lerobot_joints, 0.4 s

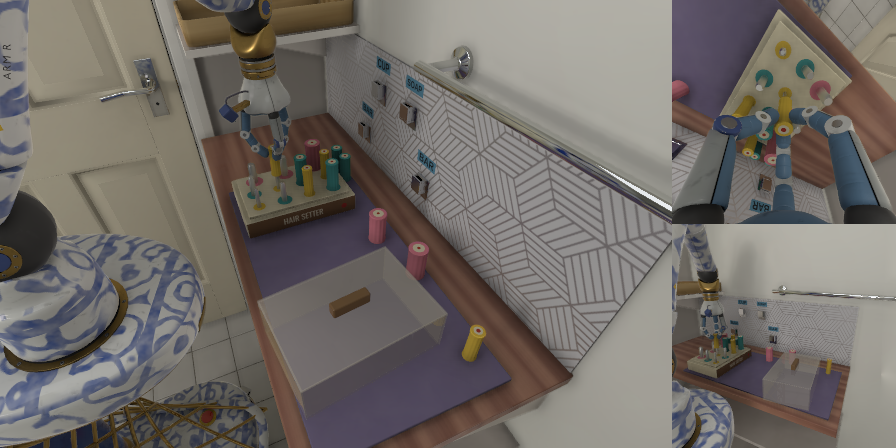R joints -26 19 24 106 -10 56 -59, 358 306 147, 1 0 -100, -40 92 0, 15, tips 0 -15 146, 13 8 146, -14 7 146. Torso joints 529. Base. Camera 430 -358 523, 5 75 -66, 99 -10 -3
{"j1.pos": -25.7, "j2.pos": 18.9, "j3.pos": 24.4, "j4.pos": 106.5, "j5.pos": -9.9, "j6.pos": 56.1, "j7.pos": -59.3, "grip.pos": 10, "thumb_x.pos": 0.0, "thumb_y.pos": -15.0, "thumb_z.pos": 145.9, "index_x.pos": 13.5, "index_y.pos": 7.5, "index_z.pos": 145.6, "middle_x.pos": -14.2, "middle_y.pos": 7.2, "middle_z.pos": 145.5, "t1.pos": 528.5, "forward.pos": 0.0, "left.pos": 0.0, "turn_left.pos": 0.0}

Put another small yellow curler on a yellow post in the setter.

{"j1.pos": -26.3, "j2.pos": 21.1, "j3.pos": 23.9, "j4.pos": 109.0, "j5.pos": -11.4, "j6.pos": 51.5, "j7.pos": -58.0, "grip.pos": 0, "thumb_x.pos": 0.0, "thumb_y.pos": -3.5, "thumb_z.pos": 140.4, "index_x.pos": -0.9, "index_y.pos": -1.0, "index_z.pos": 137.3, "middle_x.pos": -0.8, "middle_y.pos": -2.1, "middle_z.pos": 137.5, "t1.pos": 528.6, "forward.pos": 0.0, "left.pos": 0.1, "turn_left.pos": 0.0}
